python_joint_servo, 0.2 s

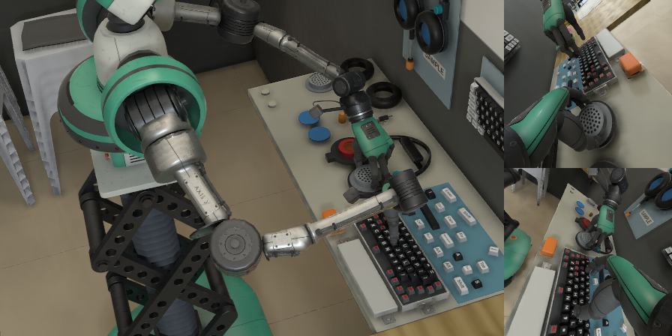R joints 18 56 -7 89 91 -83 -67, 445 -367 87, 1 0 -100, 34 94 0, 71, tips 15 4 124, 24 90 125, 6 90 125, -10 40 66, -21 39 59. L joints 72 5 -90 64 88 -45 -26, 484 -156 33, 1 -1 -100, -19 98 -1, 59, tips 15 -8 124, 24 -81 125, 6 -82 125, -10 -43 56, -22 -42 51. Torso joints 328. Base. Camera -58 -1369 1249, 16 73 -66, 95 -29 -9
right.servo_j([0.311, 0.984, -0.123, 1.549, 1.588, -1.449, -1.164])
right.gripper.move(0.071)
right.move_thumb(0.015, 0.004, 0.124)
right.move_index(0.024, 0.090, 0.125)
right.move_middle(0.006, 0.090, 0.125)
right.move_ring(-0.010, 0.040, 0.066)
right.move_little(-0.021, 0.039, 0.059)
left.servo_j([1.254, 0.086, -1.569, 1.117, 1.529, -0.778, -0.460])
left.gripper.move(0.059)
left.move_thumb(0.015, -0.008, 0.124)
left.move_index(0.024, -0.081, 0.125)
left.move_middle(0.006, -0.082, 0.125)
left.move_ring(-0.010, -0.043, 0.056)
left.move_little(-0.022, -0.042, 0.051)
torso.move(0.328)
base.move(0.000, 0.000, 0.000)

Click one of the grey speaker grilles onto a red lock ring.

right.servo_j([0.324, 0.979, -0.131, 1.537, 1.586, -1.454, -1.166])
right.gripper.move(0.072)
right.move_thumb(0.015, 0.003, 0.124)
right.move_little(-0.021, 0.040, 0.059)
left.servo_j([1.225, 0.075, -1.574, 1.083, 1.533, -0.766, -0.494])
left.gripper.move(0.045)
left.move_thumb(0.016, -0.027, 0.123)
left.move_index(0.024, -0.073, 0.124)
left.move_middle(0.006, -0.074, 0.123)
left.move_little(-0.021, -0.042, 0.051)
